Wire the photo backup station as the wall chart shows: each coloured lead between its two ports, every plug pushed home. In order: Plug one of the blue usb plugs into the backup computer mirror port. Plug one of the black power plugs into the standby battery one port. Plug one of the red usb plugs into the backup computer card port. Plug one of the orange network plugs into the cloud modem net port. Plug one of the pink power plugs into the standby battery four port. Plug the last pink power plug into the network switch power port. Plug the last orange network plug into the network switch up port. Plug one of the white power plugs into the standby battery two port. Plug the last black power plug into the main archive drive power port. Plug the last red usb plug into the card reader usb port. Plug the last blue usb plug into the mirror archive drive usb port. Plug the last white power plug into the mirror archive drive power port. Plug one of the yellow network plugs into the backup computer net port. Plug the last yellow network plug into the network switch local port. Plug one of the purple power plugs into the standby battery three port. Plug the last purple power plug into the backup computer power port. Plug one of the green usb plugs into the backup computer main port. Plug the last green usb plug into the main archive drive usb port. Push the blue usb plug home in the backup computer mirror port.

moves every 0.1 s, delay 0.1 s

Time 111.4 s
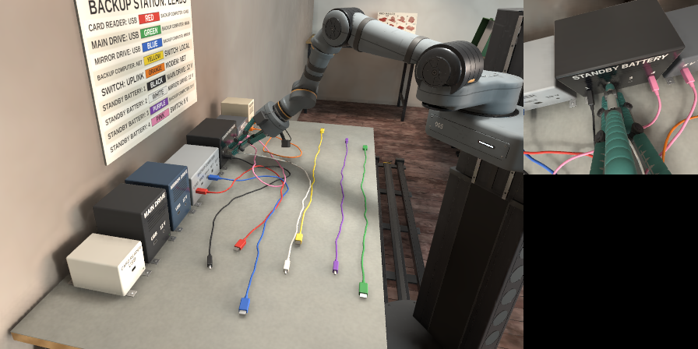C526 R480627543428567517487463592014e554527507

hold
R499501500
hold
hold
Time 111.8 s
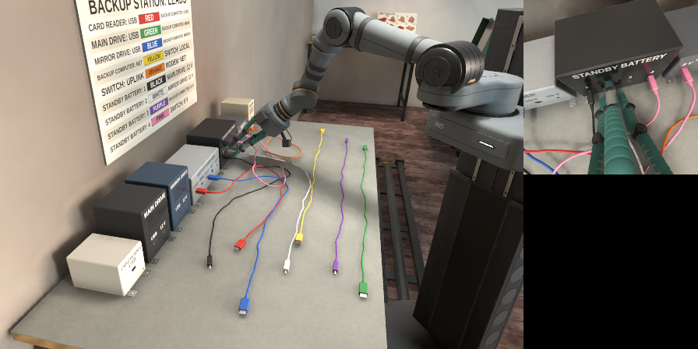C526 R480627543428567517487463592024e554527507

hold
R509491497
R519481494
R522476490500498500500
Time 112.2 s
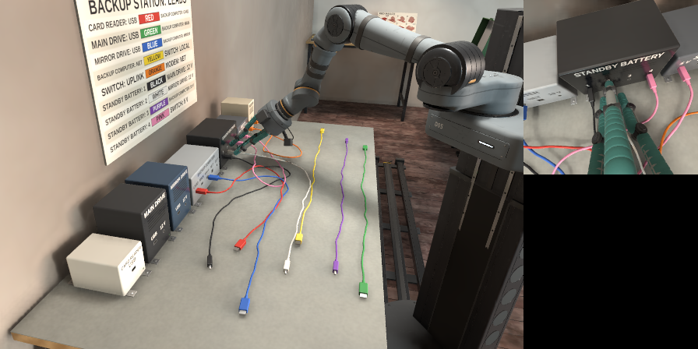C526 R483624543428567517487463592024e555526507

R518479483500495500500
R509486473500490500500e510484492
R501492462500485500500
R496496455500483500500
